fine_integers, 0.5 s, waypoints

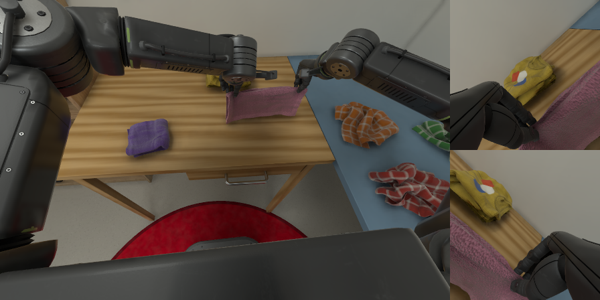R 565 -287 906, 12 0 -99, 99 -1 12, 2, tips 13 26 105, 19 41 105, 3 40 106, -10 38 102, -23 75 92. L 567 -84 905, 12 -1 -99, -99 1 -12, 2, tips 13 -27 106, 19 -41 105, 3 -43 106, -11 -38 102, -23 -40 92. Base. Head -6 57. Camera 123 -9 1264, 54 -5 -84, -10 -100 0
56519,-28700,90610,21707,21478,1297,168,1337,2609,10462,1892,4099,10512,301,3975,10587,-1028,3842,10239,-2334,7458,9188,56694,-8420,90541,-21557,21720,-1315,223,1295,-2728,10562,1868,-4146,10532,334,-4275,10615,-1062,-3848,10230,-2293,-3964,9192,0,0,0,-996,9997

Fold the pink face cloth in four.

59785,-27864,91578,21272,21057,2171,0,1520,5110,9457,1540,2610,9751,427,3147,10130,-1031,3849,10244,-2317,7488,9206,59873,-7456,91547,-21100,21256,-2157,0,1565,-5774,9256,1540,-2702,9818,375,-3483,10222,-1044,-3835,10168,-2263,-4022,9184,2,10,-2,-1004,9977
